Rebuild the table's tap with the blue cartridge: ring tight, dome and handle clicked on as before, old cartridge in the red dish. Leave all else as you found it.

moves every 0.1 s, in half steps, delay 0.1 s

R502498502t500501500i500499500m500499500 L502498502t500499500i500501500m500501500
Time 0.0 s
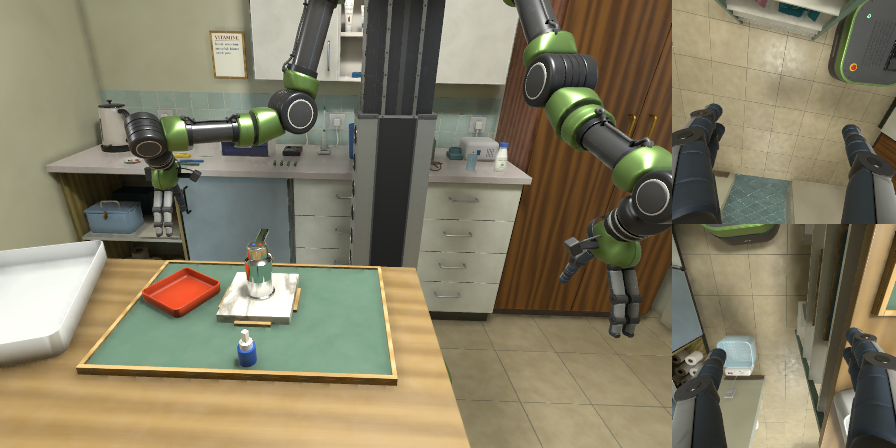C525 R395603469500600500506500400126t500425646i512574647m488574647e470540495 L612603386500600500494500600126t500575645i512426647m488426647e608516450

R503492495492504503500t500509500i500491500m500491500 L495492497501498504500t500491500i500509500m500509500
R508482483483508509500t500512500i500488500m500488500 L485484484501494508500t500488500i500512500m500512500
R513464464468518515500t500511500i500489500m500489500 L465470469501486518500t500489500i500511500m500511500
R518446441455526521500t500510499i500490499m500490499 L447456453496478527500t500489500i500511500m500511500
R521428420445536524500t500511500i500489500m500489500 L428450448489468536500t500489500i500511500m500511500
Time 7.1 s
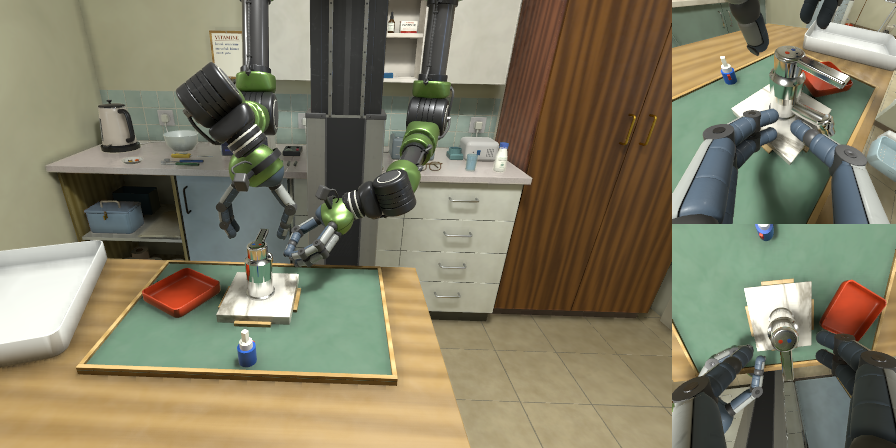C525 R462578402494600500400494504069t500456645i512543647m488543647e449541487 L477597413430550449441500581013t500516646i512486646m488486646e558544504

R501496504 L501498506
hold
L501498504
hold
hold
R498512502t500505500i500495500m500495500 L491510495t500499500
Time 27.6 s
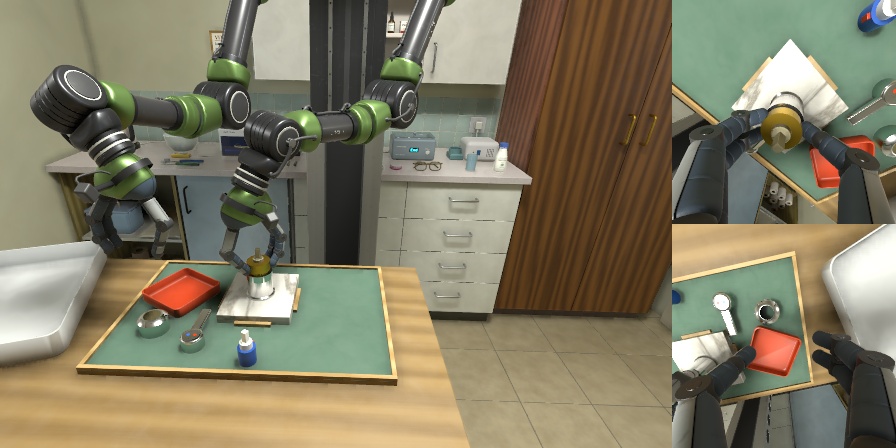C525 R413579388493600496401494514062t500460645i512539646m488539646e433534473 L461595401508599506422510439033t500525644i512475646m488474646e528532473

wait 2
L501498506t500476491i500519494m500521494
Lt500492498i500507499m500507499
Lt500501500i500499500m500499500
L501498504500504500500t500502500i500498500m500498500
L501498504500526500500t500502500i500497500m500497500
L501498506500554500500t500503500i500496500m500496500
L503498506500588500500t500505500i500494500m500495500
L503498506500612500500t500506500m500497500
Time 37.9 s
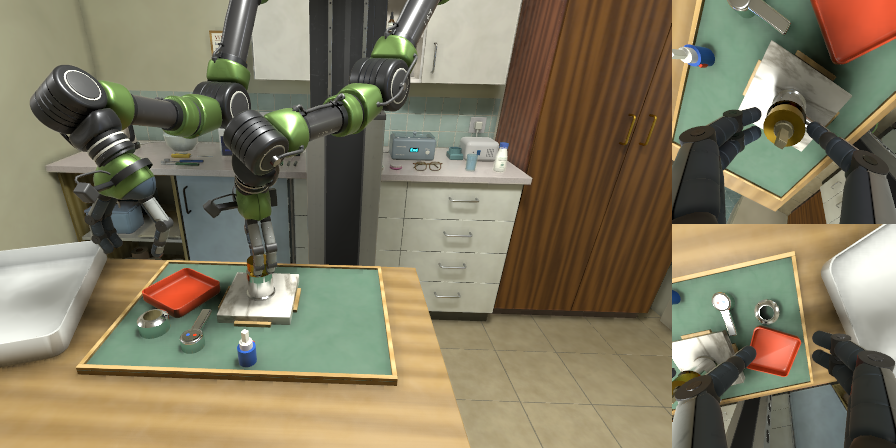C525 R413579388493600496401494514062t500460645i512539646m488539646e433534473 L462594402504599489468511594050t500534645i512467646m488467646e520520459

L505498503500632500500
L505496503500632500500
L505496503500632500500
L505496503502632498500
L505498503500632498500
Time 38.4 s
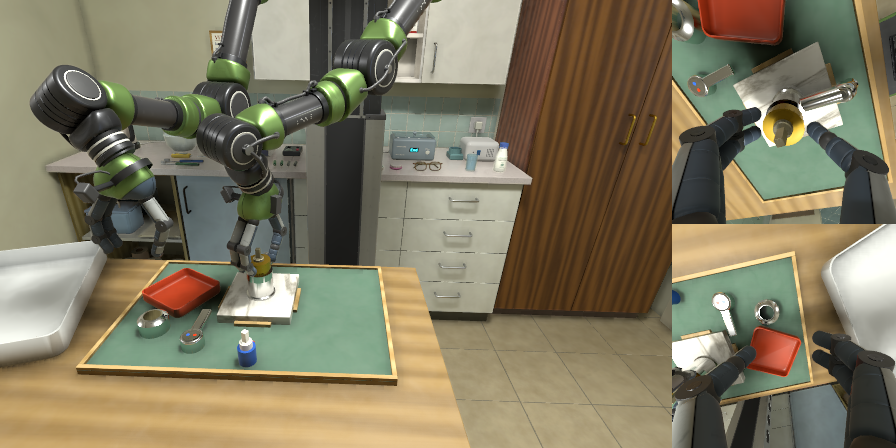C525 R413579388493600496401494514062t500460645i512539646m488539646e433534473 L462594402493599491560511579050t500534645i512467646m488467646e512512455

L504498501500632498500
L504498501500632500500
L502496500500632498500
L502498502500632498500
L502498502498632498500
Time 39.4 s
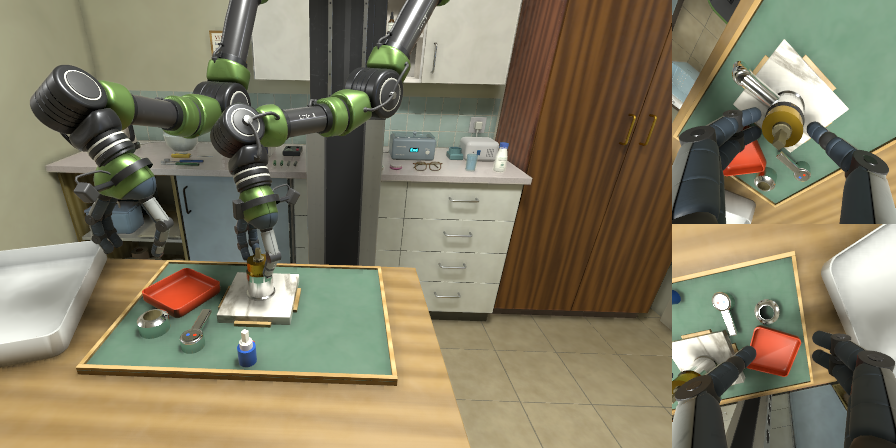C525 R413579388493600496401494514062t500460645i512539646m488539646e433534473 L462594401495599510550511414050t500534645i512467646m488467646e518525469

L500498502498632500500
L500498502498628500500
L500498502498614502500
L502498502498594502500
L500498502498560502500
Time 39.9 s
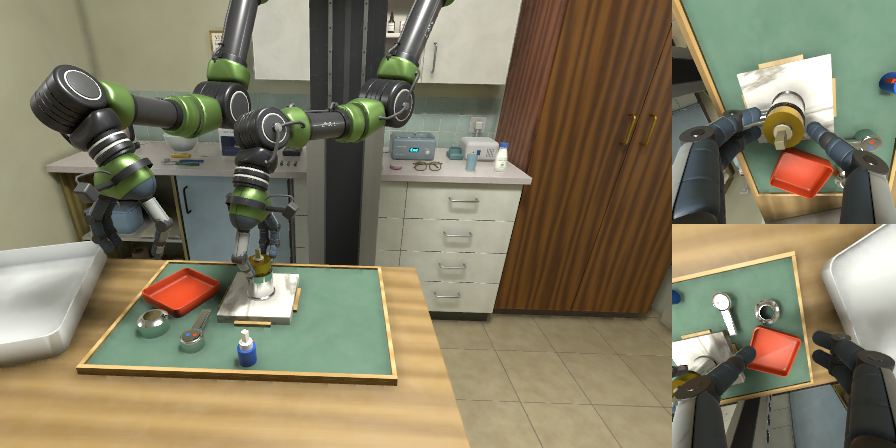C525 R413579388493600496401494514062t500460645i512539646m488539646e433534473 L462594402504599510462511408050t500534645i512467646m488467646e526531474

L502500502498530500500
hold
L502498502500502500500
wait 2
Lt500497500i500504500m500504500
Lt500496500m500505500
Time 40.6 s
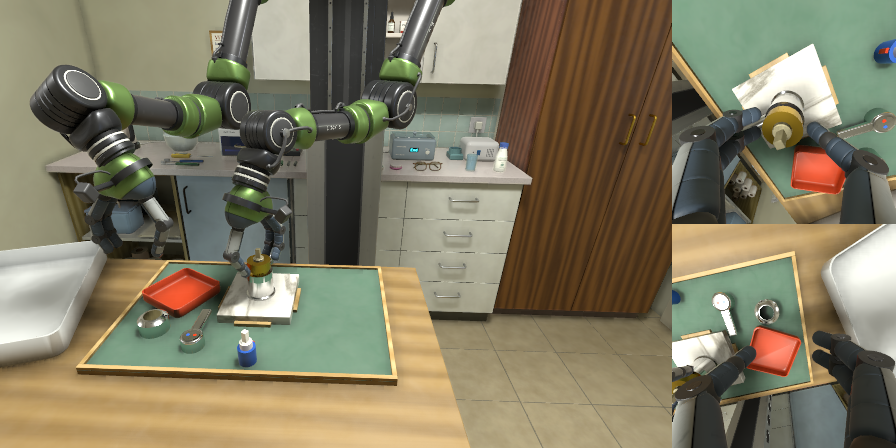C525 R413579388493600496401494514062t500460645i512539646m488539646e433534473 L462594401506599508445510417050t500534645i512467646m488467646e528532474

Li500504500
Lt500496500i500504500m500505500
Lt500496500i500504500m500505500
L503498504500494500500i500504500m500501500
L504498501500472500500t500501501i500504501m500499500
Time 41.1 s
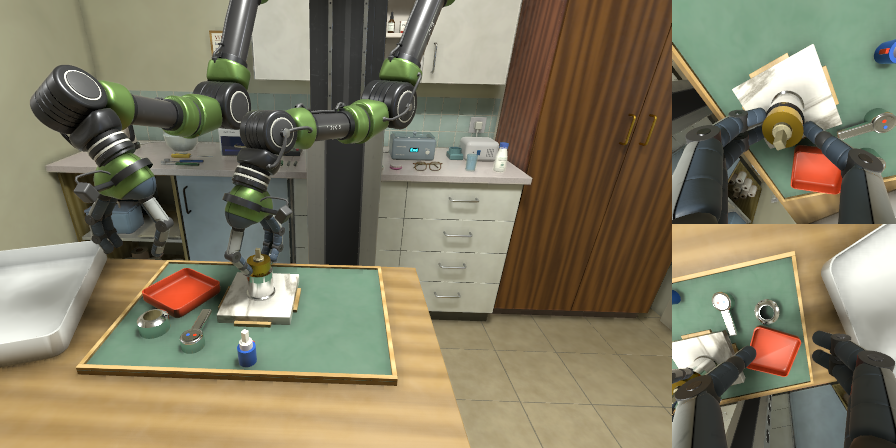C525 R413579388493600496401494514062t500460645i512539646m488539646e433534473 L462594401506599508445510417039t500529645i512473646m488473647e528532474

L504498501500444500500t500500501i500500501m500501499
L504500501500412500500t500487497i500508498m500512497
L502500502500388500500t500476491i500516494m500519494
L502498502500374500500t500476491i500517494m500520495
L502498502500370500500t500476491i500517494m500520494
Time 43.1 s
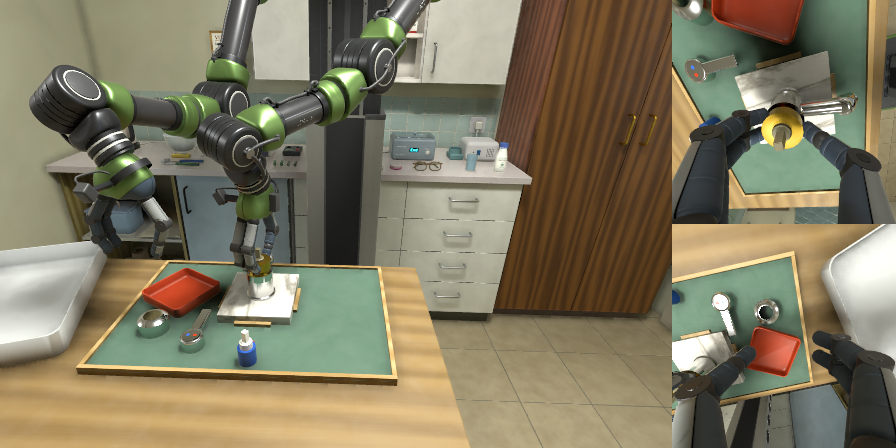C525 R413579388493600496401494514062t500460645i512539646m488539646e433534473 L461594402498599489527511596033t500526644i512476646m488475646e512511454

L504496499500366502500
L504498499500366502500
L506498499500366502500
L506498501499366504500
L506498501498366502500
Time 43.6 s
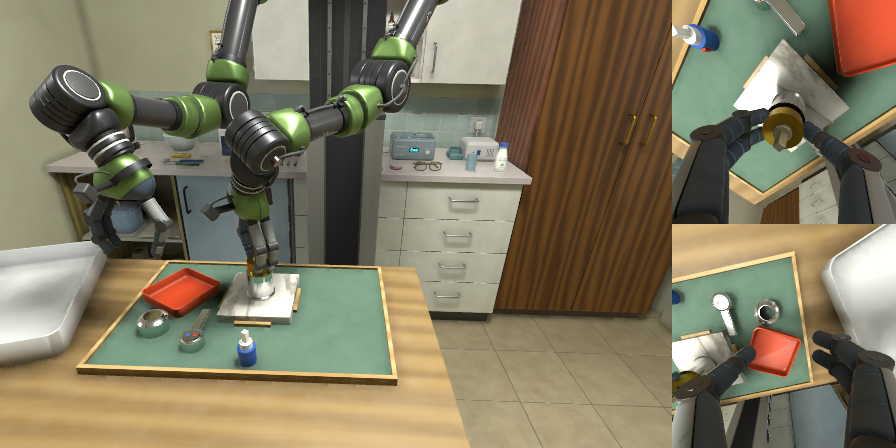C525 R413579388493600496401494514062t500460645i512539646m488539646e433534473 L461594402508599492435511575033t500526644i512476646m488475646e521521459

L506496501498366502500
L506494501498366502500
L504494501498366502500
L504492501498370502500
L504492501498384502500t500469487i500521492
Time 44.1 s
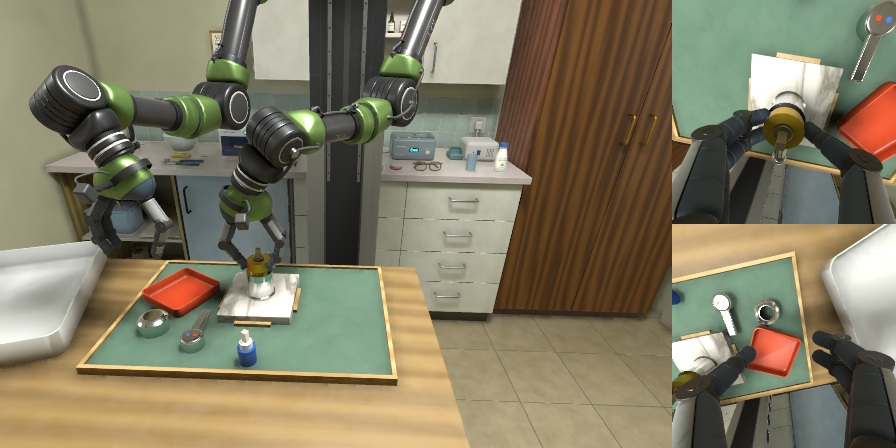C525 R413579388493600496401494514062t500460645i512539646m488539646e433534473 L462594401511599502401511487033t500527644i512477646m488476646e528530469

L502490502498404500500
L502490502498438500500
hold
hold
hold
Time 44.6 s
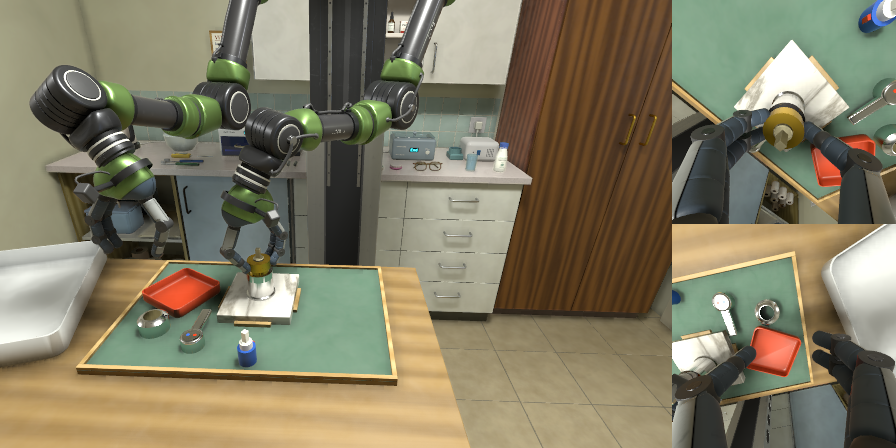C525 R413579388493600496401494514062t500460645i512539646m488539646e433534473 L462594401508599507422511439033t500527644i512477646m488476646e529532474

hold
Lt500484495i500511497m500513496
Lt500501500i500501500m500501500
Lt500501500i500499500m500499500
L500492502500504500500t500502500i500497500m500497500
L500494502500526500500t500502500i500496500m500497500
L501498504500556500500t500504500i500493500m500494500
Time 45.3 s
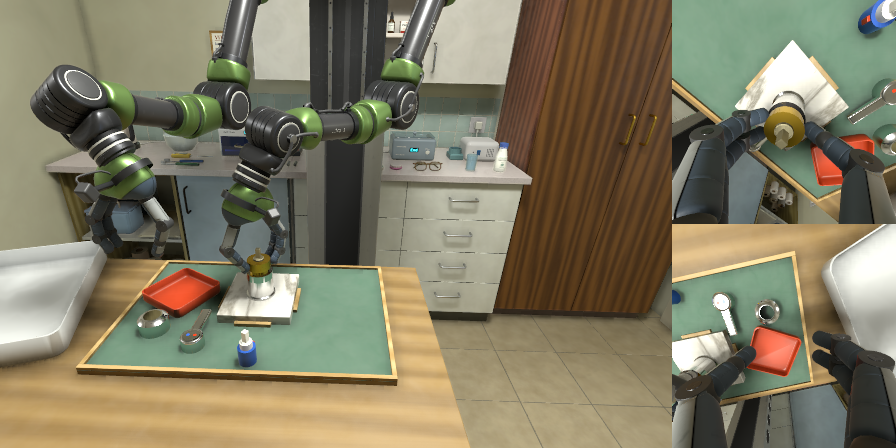C525 R413579389493600496401494514062t500460645i512539646m488539646e433534473 L462593402508599506422510439039t500530645i512475646m488473647e529532474

L503500504500588500500t500505501
L503500504500612500500t500503501i500495500
L501498504500624502500t500501501
L501498504500630502500
L501498506500632502500
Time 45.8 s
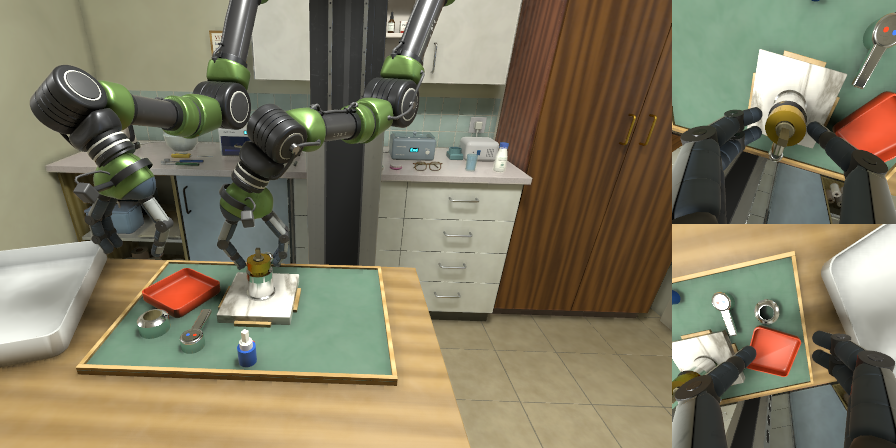C525 R413579388493600496401494514062t500460645i512539646m488539646e433534473 L462593402511599500401511496049t500534646i512468646m488468647e528530470

L503498504500632502500
L503498504502630502500
L505498503502630500500
L505498503502630500500
L505498503500630500500
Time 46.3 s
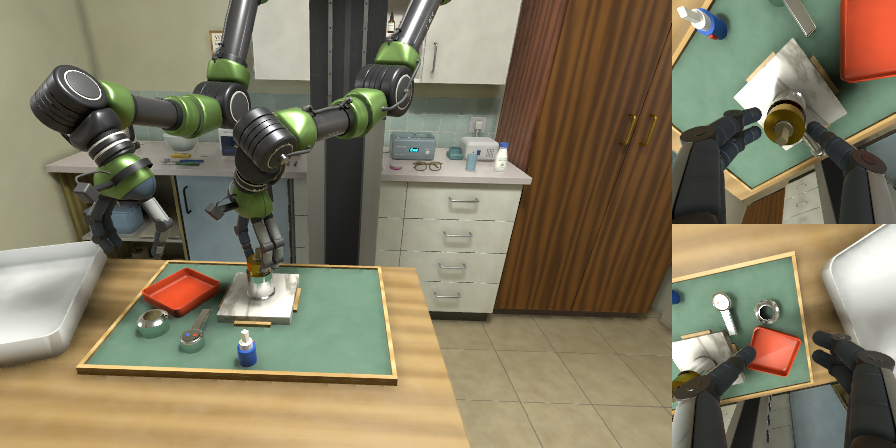C525 R413579388493600496401494514062t500460645i512539646m488539646e433534473 L462593402506599491441511580049t500534646i512467646m488468647e522522460

L505498503500630500500
L505498503500630500500
L503498504502632500500
L505498503502632500500
L504498501500630500500
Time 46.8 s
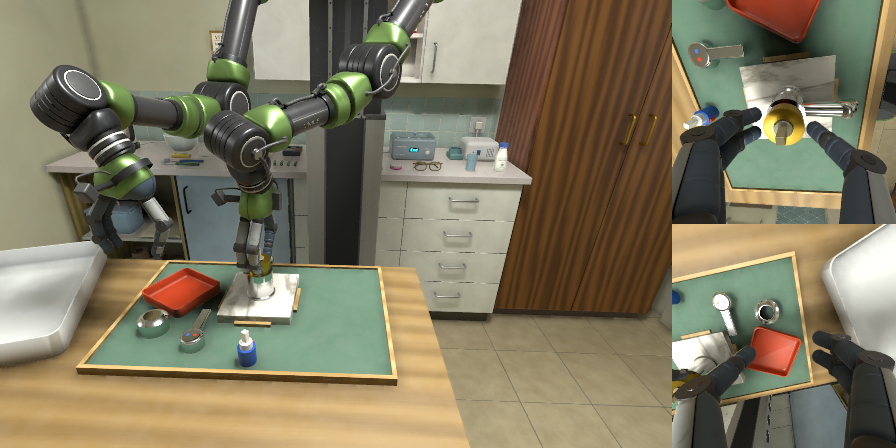C525 R413579388493600496401494514062t500460645i512539646m488539646e433534473 L462593402496599490532511594049t500534646i512467646m488468647e514513455

L505498503500630500500
L504498501500630500500
L504498501500632498500
L504498501500632498500
L502498502498628498500
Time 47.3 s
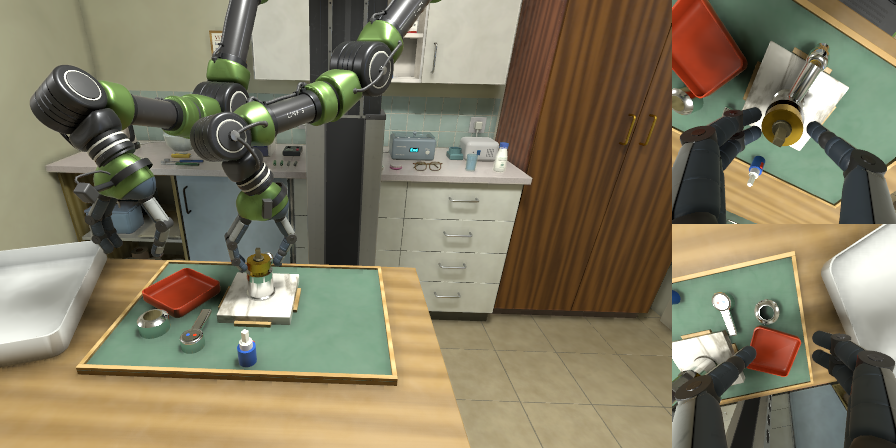C525 R413579388493600496401494514062t500460645i512539646m488539646e433534473 L462593402489599498596511527049t500534646i512467646m488468647e510513458

L502498502498614500500
L504498501498594500500
L502498502500560500500
hold
hold
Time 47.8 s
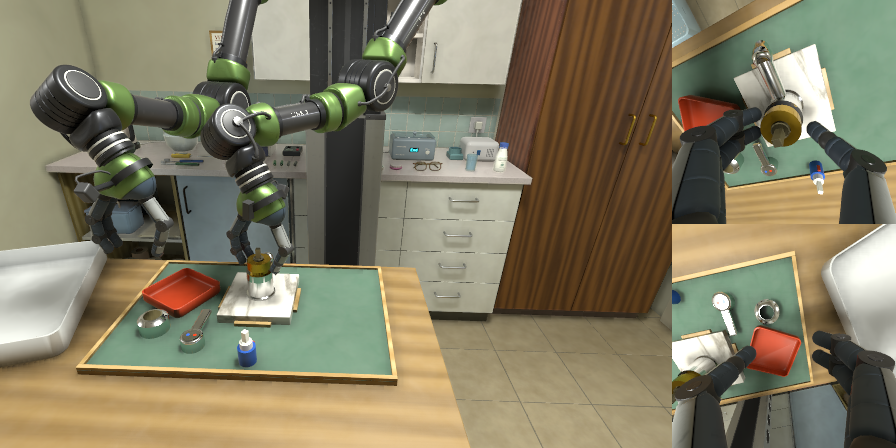C525 R413579389493600496401494514062t500460645i512539646m488539646e433534473 L463593401491599505586511451049t500534646i512467646m488468647e515521466

hold
hold
Lt500495500i500504500m500504500
Li500505500m500505500
Lt500494500m500505500
Lt500494500i500505500m500505500
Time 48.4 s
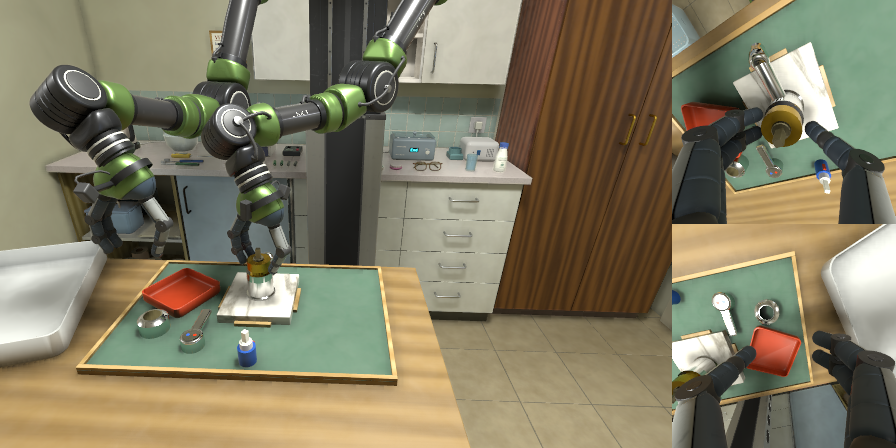C525 R413579388493600496401494514062t500460645i512539646m488539646e433534473 L462593401491599506585511448044t500531646i512470646m488470647e515522466

Lt500494500i500505500m500505500
L505498503500496500500t500497500i500499500m500501500
L505498503500474500500t500488496i500509498m500510497
L505498503500446500500t500475489i500519494m500520493
L503498504500412500500t500467483i500527490m500528489
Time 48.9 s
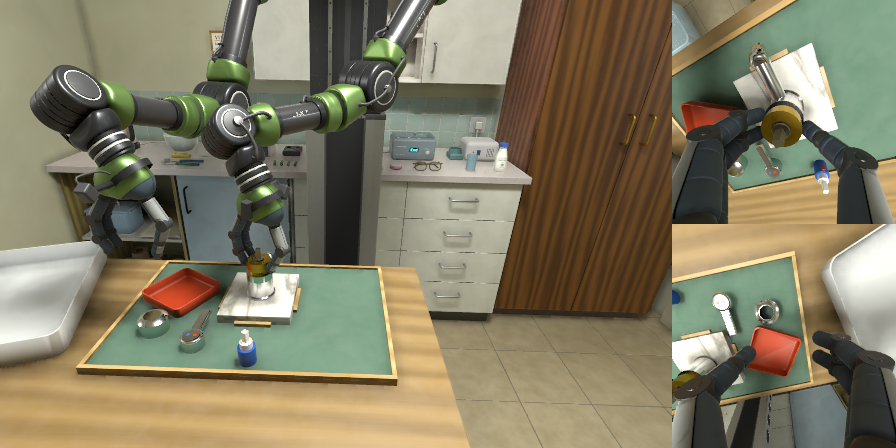C525 R413579388493600496401494514062t500460645i512539646m488539646e433534473 L462593402491599505587511451037t500526646i512472647m488472647e515521466

L501496504500388500500t500469485
L501496506500376500500i500527491m500528490
L501496504500370500500
L501496504500370500500t500469486
L500496502500368500500
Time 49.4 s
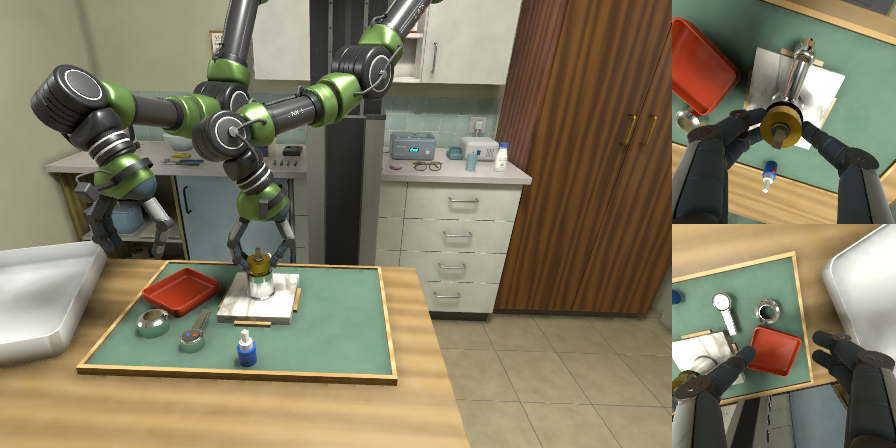C525 R414579388493600496401494514062t500460645i512539646m488539646e433534473 L463594402489599497596511526033t500524644i512474646m488474646e510514459

L500496502500368500500
L500496500500368502500
L500496500500368502500
L500498500500368502500
L500498500500368502500
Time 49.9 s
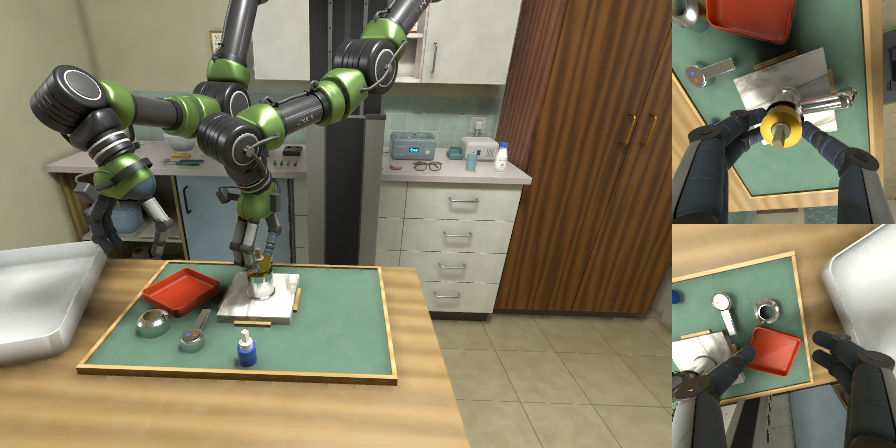C525 R413579389493600496401494514062t500460645i512539646m488539646e433534473 L462594402497599490533511594033t500524644i512474646m488474646e513512455

L502498498500368502500
L502498498498368502500
L502498498498368502500
L504498497498368502500
L504498497498368502500
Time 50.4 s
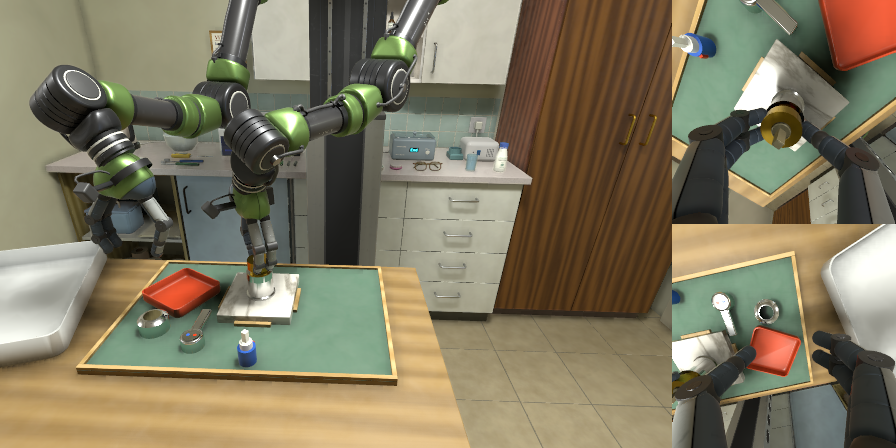C525 R413579389493600496401494514062t500460645i512539646m488539646e433534473 L461594402507599491442511580033t500525644i512474646m488474646e521522460

L506498497498368502500
L506496497498368500500
L506494499498368500500
L506494499498370500500
L506494499496384503500
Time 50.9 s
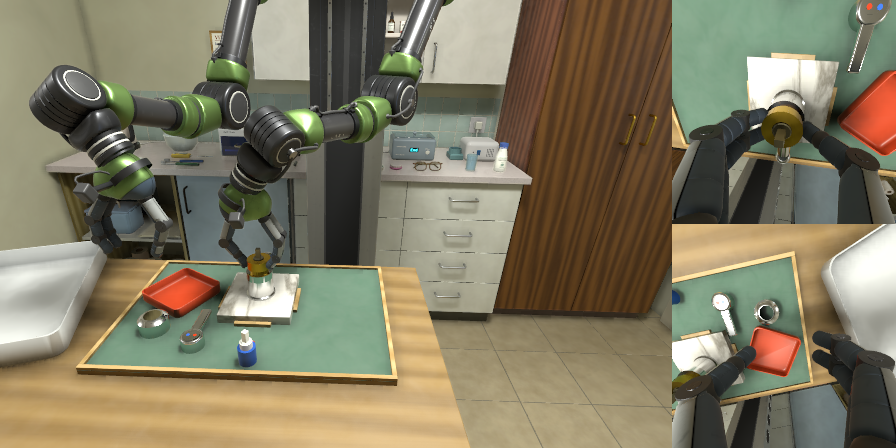C525 R413579388493600496401494514062t500460645i512539646m488539646e433534473 L461593402512599501401512497033t500525645i512475646m488475646e528529469

L506494499496404503500
L504496499496440501500
L502496500498470500500
hold
hold
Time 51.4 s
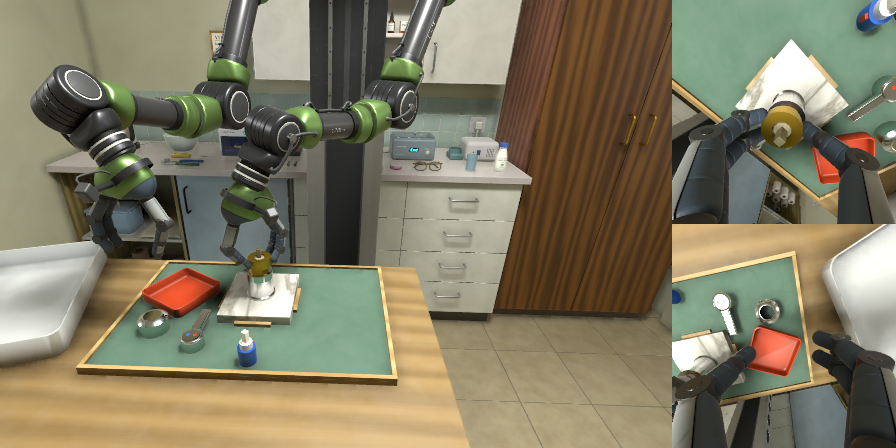C525 R413579388493600496401494514062t500460645i512539646m488539646e433534473 L462593402508599507421511439033t500525644i512475646m488475646e529532473

hold
Rt500504500i500496500m500496500 L502480502
Rt500505500i500495500m500495500 L502458502
Rt500505500i500495500m500495500 L504436501
R505498503t500505500i500495500m500495500 L512426502
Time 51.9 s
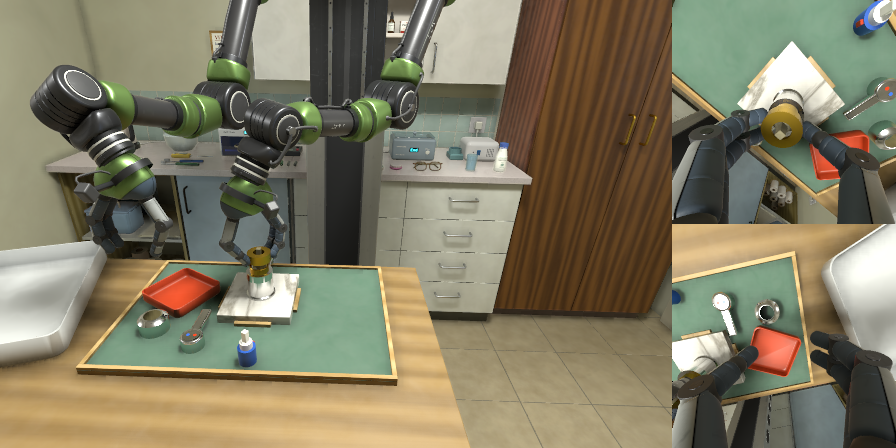C525 R413579388493600496401494514055t500464645i512536647m488536647e433534473 L462589401508599506422510439033t500525644i512475646m488475646e529532474

R521498507t500501500i500499500m500499500 L549440501
R542498514t500508498i500494499m500494499 L589462501
R576498521502500502500t500502500i500497500m500497500 L623486500
R601496529t500508499i500494499m500494499 L639496500
R620496533504500501500t500499501i500500501m500500501 L643500499
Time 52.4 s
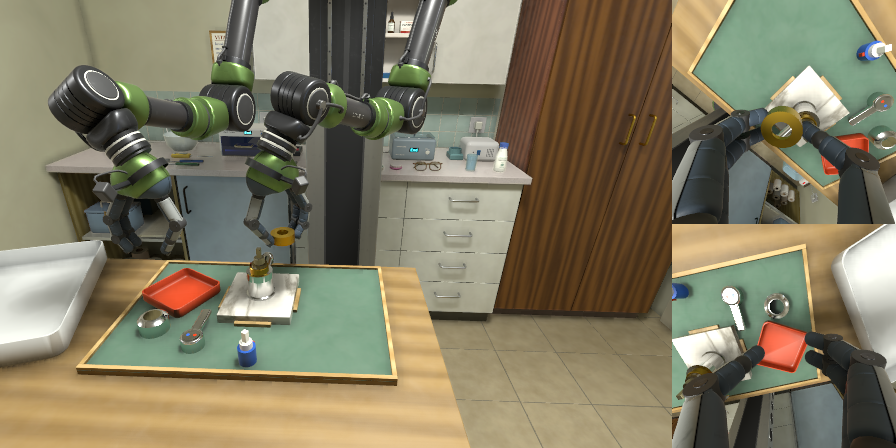C525 R421579390493600497401493514043t500470645i512530646m488530646e436535475 L476579401508599506422510438033t500525644i512475646m488475646e535535477

R625498536 L635502500
R625500536504500499500 L611502500500500498500
R623500536504500499500 L581502500
R622500534504500499500t500499500 L547500501
R616504531504500499500
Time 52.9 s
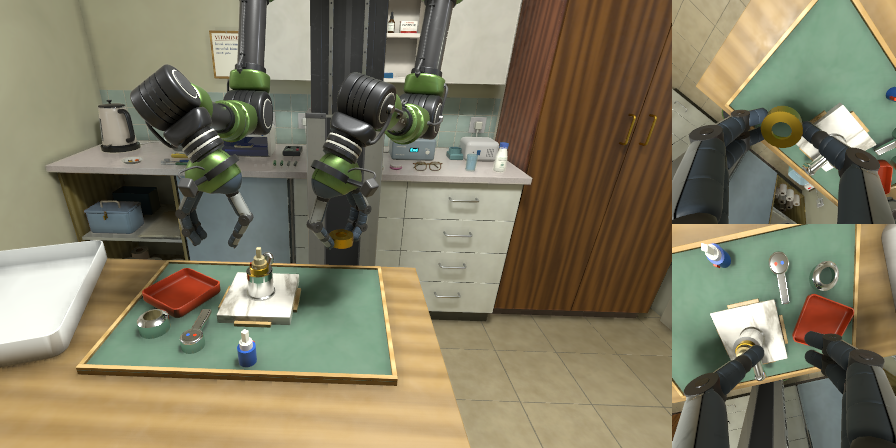C525 R448579397492600499401492514044t500469645i512531647m488531647e445539484 L501580400508599506422510438033t500525644i512475646m488475646e547540484

R593514527
R563522519
R532520511
hold
hold
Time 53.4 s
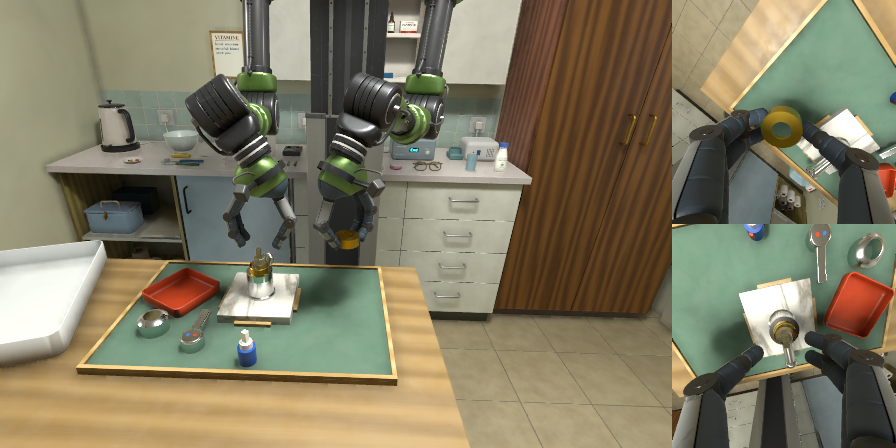C525 R463582401492600501401492514045t500469645i512531647m488531647e449541489 L502580400508599506422511439033t500525644i512475646m488475646e548540484

hold
hold
hold
Li500526489m500526490
R500504502t500505500i500494500m500494500
R498518502
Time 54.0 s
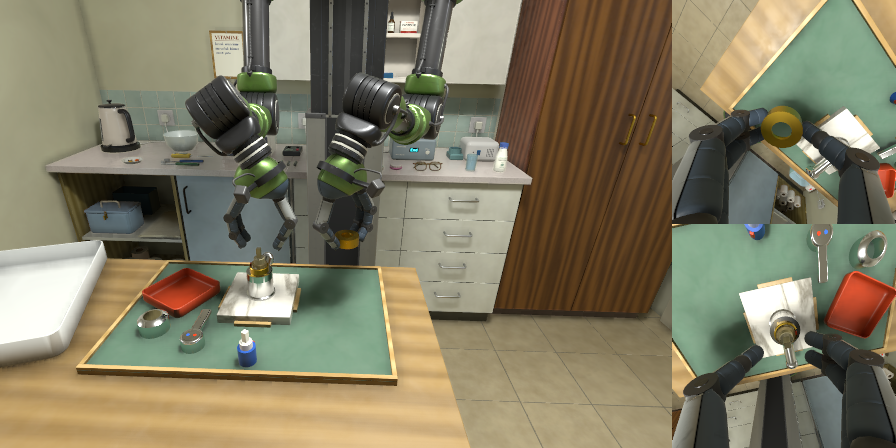C525 R463583402492600501401492514045t500469645i512531647m488530647e449541489 L502580400509599506422511438033t500525644i512475646m488475646e548540484

R498530502t500505500i500494500m500494500
R498534502t500505500i500494500m500494500
R500532502500500500500t500505500i500494500m500494500
R500530502t500505500i500494500m500494500
R500522502t500505500i500494499m500494499
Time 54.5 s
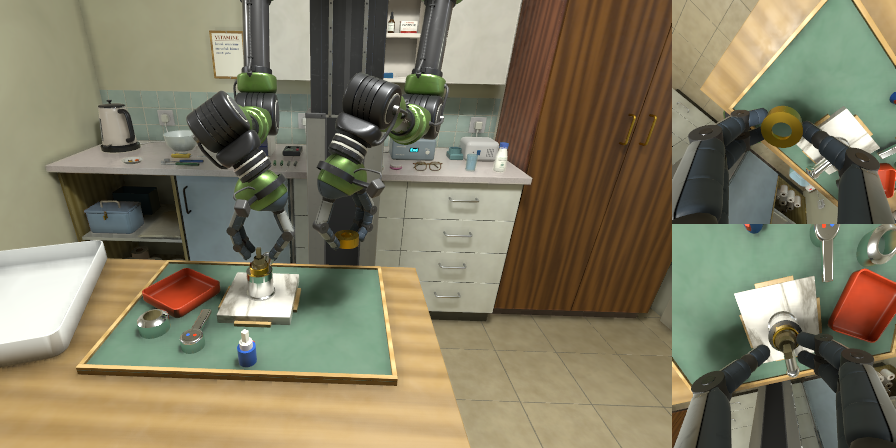C525 R463589402492600501401492514027t500477645i512521647m488521647e449541490 L502580400509599506422511438033t500525644i512475646m488475646e548540484

R500512502t500505500i500494499m500494499
Rt500505500i500494500m500494500
Rt500505500m500499500
Rt500505500i500501500m500501500
Rt500505500
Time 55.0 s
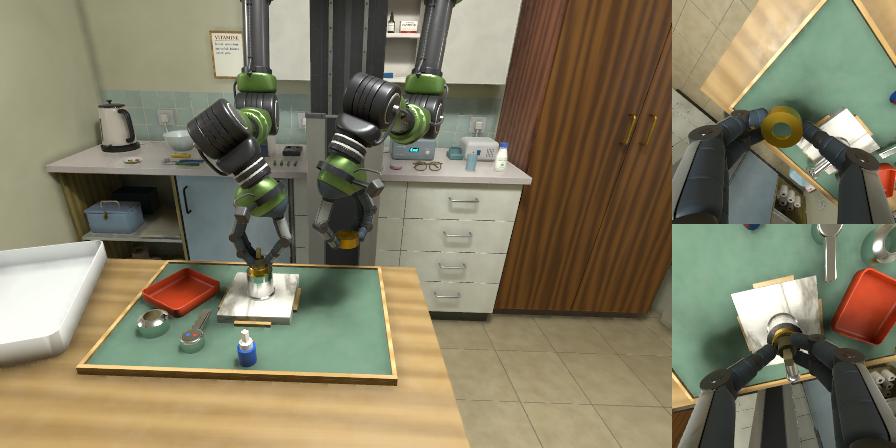C525 R463591402492600501401492514015t500484645i512515647m488517647e449541490 L502580400509599506422511438033t500525644i512475646m488475646e548540484

Rt500505500
Rt500503499i500495499m500496499
Rt500511494i500488496m500487496
Rt500519489i500480492m500480492
R500496502i500483493
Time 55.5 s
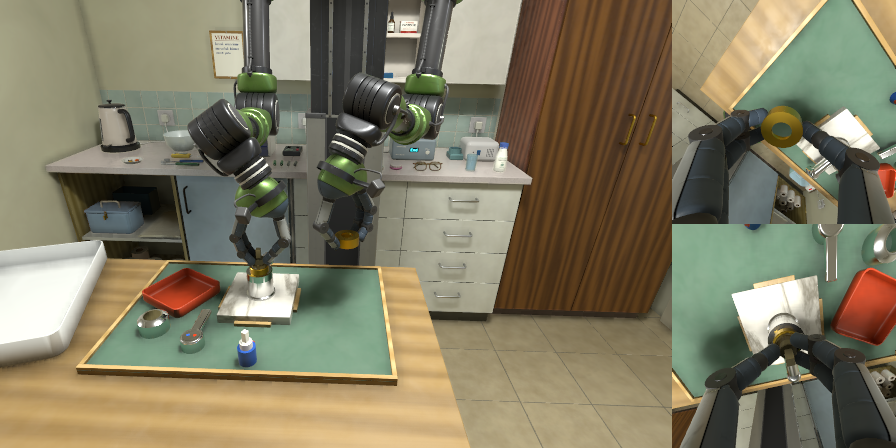C525 R463591401492600501401492514010t500488645i512514646m488516646e449541490 L502580400509599506422511438033t500525644i512475646m488475646e548540484

R502492502
R502486502t500515493i500487495m500485494
R502482502t500516492i500486495m500484494
Rt500519490i500484493m500482492
R500488502t500521489i500482492m500480491
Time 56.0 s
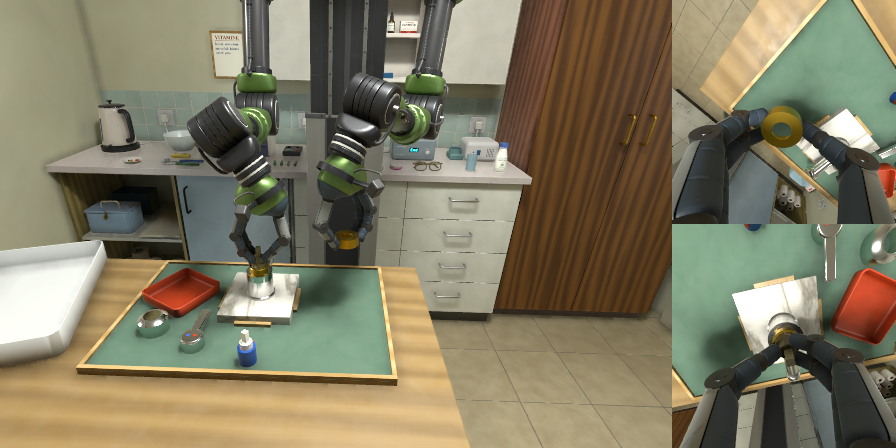C525 R463590401492600501401492514009t500489644i512514646m488516646e449541490 L502580400509599506422511438033t500525644i512475646m488475646e548540484

hold
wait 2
Lt500469487
R502494502
R502486502
R502478502
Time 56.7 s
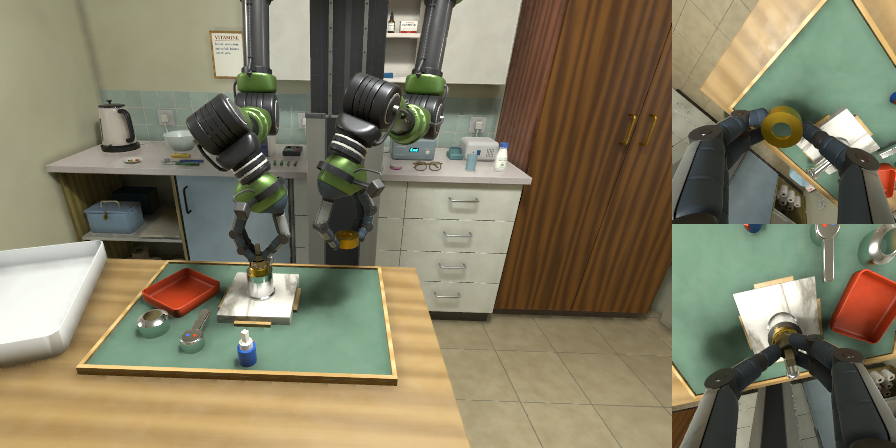C525 R463589401492600501401492514008t500489644i512513646m488515646e449541490 L502580400509599506422511438033t500525645i512475646m488475646e548540484

R502474502
R501470504
R501462504
R482462505
R448468506
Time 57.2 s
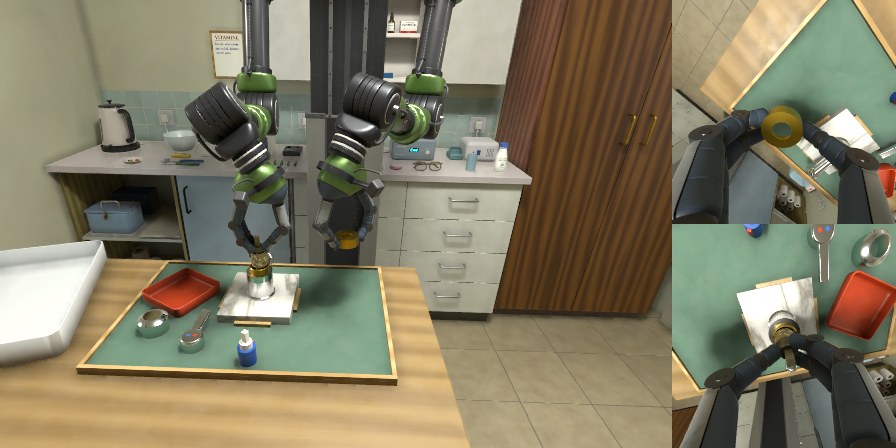C525 R463584402492600501401492514008t500489644i512513646m488515646e449541489 L502580400509599506422511438033t500525645i512475646m488475646e548540484

R412486509
R386502511
R374516513t500515493i500486495m500484494
R371524513t500513494i500488495m500485494
R378538512t500516492i500486494m500483493
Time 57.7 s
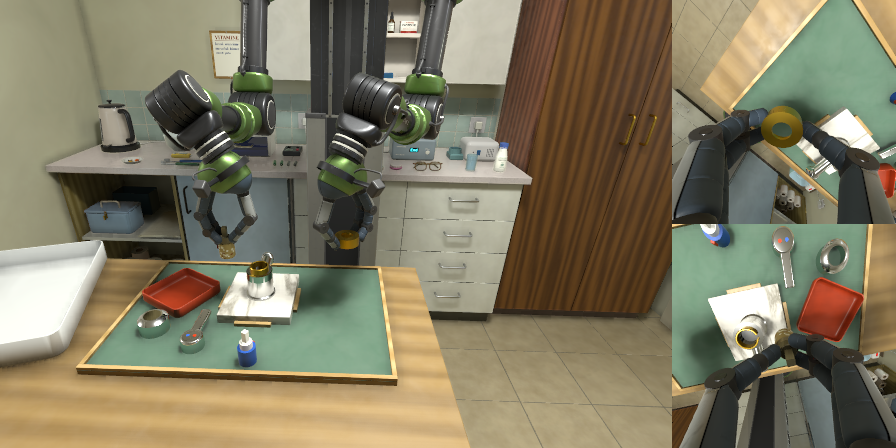C525 R445582403493600501401493514008t500489644i512513646m488515646e445541489 L502580400508599506422511438033t500525645i512475646m488475646e548540484

R392560510t500518491i500484493m500482492
R420580508t500521489i500482492m500480491 L502498502
R452588505
R479578505
R494558503
